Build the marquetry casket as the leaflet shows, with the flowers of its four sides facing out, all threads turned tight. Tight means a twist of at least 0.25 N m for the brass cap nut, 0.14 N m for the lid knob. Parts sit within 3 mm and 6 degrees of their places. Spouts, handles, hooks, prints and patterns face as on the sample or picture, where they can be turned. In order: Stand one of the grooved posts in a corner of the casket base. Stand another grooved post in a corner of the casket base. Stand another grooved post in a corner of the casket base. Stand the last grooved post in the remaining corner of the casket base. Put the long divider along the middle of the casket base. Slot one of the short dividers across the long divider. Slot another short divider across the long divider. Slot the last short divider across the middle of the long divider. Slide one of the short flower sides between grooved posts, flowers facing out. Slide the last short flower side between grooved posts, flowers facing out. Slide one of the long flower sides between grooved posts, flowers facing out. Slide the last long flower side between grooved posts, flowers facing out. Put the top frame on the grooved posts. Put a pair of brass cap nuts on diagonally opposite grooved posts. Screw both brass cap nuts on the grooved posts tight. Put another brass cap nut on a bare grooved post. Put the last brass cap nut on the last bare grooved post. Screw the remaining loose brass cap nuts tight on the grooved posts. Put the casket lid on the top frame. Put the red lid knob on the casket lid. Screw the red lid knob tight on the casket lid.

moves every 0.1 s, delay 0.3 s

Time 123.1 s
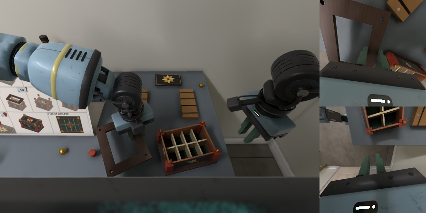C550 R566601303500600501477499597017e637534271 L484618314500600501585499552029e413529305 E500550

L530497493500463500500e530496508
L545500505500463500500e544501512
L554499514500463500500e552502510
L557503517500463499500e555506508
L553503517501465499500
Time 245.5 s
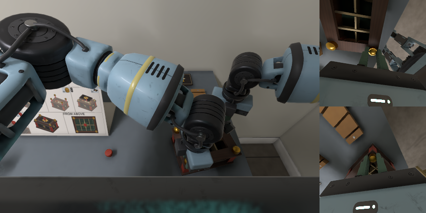C550 R557617329500600500583500444023e622545291 L525617291500600500512500401022e454539310 E500550

R499500500500545500500
R499500500500522500500
R500500501
hold
hold
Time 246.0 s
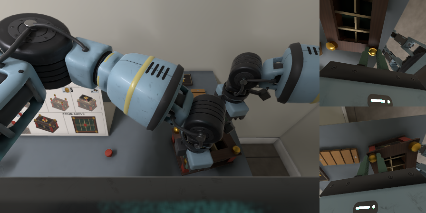C550 R557617329500600500506500400023e622545291 L525617291500600500512500401022e454539310 E500550

R500500501500501500510 L500500500500501500509
R500500501500501500509
hold
hold
R500500499500489500500 L500500500500490500500
R500499500500471500500 L500500500500471500500
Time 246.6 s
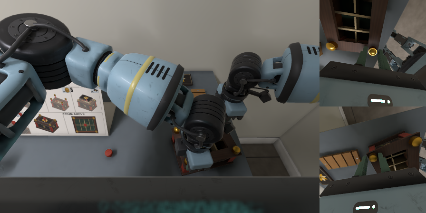C550 R557617329500600500503500400032e622545291 L525617291500600500511500401031e454539310 E500550

R501499500500459500500 L500499500500458500500
R500499500500455500500 L500499500501455499500
R500499500500454500500e500497500 L500498500501454499500
R500499500500454500500 L500499500500454500500
R500499500500464500481 L500499500500464500482e502495499
